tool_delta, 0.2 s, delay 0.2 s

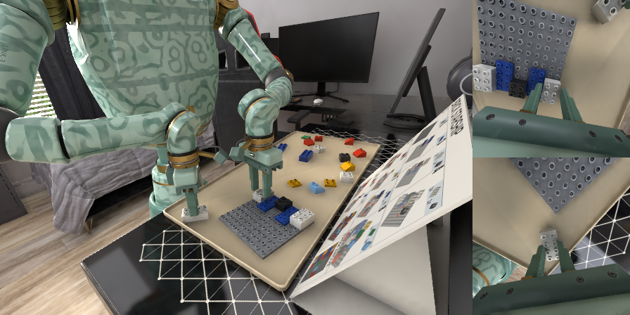R -130 335 459, 0 100 0, 14 0 -99, 24. L 40 328 509, 0 100 -1, -60 0 80, 35. Base. Camera 372, -3 42 91, 100 7 0

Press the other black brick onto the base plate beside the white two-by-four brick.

R512503475500500496477 L478499486500500496500 B500500500
